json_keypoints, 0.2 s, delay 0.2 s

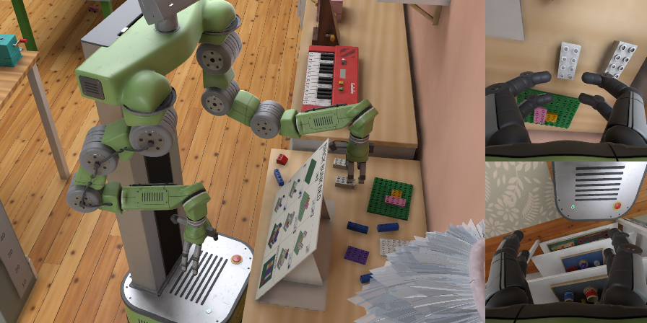R 159 -166 648, 0 0 -100, 0 100 0, 126, tips 18 -74 147, 18 74 147, -18 74 147, -18 -74 147. L 532 229 771, 1 0 -100, -31 95 0, 41, tips 18 29 131, 18 -28 131, -18 -28 130, -18 28 131. Base. Camera 767 -1161 2109, -30 67 -68, 92 40 -2
{"right": {"points": [158.7, -166.0, 768.1, 159.0, -239.0, 648.1, 159.0, -92.9, 648.1], "thumb": [18.4, -73.9, 146.7], "index": [18.4, 73.7, 146.7], "middle": [-18.4, 73.7, 146.7], "ring": [-18.4, -73.7, 146.7]}, "left": {"points": [530.7, 229.1, 891.3, 522.7, 258.2, 771.2, 541.8, 200.2, 771.4], "thumb": [18.4, 28.7, 130.7], "index": [18.4, -28.4, 130.8], "middle": [-18.4, -27.8, 130.1], "ring": [-18.4, 28.0, 130.7]}, "base": [0.0, 0.0, 0.000]}

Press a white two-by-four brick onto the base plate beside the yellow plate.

{"right": {"points": [158.5, -165.9, 768.1, 158.8, -239.0, 648.1, 158.9, -92.9, 648.1], "thumb": [18.4, -73.8, 146.7], "ring": [-18.4, -73.6, 146.7]}, "left": {"points": [508.8, 224.3, 894.9, 503.9, 254.7, 775.0, 514.5, 194.8, 774.8], "thumb": [18.4, 29.3, 130.4], "index": [18.4, -28.2, 130.8], "middle": [-18.4, -27.4, 129.8], "ring": [-18.4, 27.5, 130.0]}, "base": [0.2, 0.0, 0.000]}
